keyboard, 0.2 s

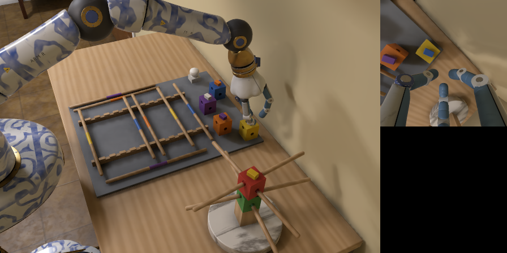R 176 680 768, 28 96 -3, 58 -19 -79, 22, tips 0 -19 147, 16 10 147, -17 10 147. Base. Camera 807, 0 68 73, 100 0 0

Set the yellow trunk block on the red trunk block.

> d5 f16 w13 i2 e7 l2 x1
